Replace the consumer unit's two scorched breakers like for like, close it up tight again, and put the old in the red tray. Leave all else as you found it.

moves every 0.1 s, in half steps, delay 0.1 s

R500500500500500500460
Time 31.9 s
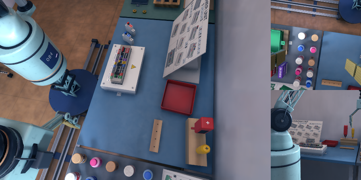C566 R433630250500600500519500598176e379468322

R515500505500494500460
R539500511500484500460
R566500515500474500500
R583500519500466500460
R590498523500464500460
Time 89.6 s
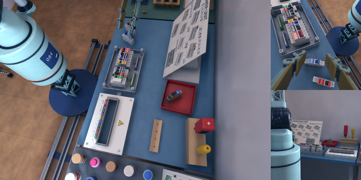C566 R468669421467586462425500566064e439493435

R501536502
R503544501
R500536500
R500520500
hold
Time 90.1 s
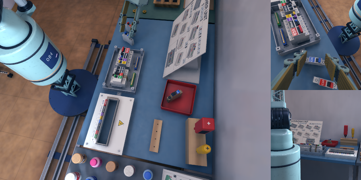C566 R468676421466586462425500566060e444499436

hold
R500500500502500499500
hold
hold
R500500500500500500475
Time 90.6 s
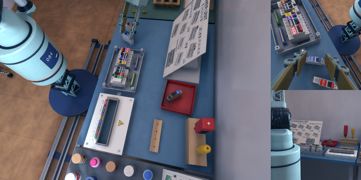C566 R468677421467587463425500566060e444499436

hold
hold
hold
hold
hold
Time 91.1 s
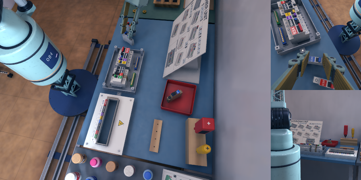C566 R468677421467587463425500566044e444499436

R500496500
R500476500
R500450500
R500418500
R499402496
R496402478501496502500
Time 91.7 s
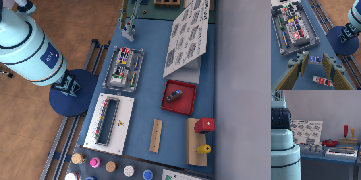C566 R468665421468587463425500566044e438492434

R494418453501488502500
R491448422499480503500
R489476401498474501500
R490494392497470499500
R489498388497468499500
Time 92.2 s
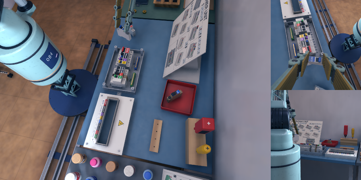C566 R466650404473588461416499554044e426478423

R489498390496468500500
R489500390496468500500
R489500395494470500500
R489500399493470498500
R493510421493476498500
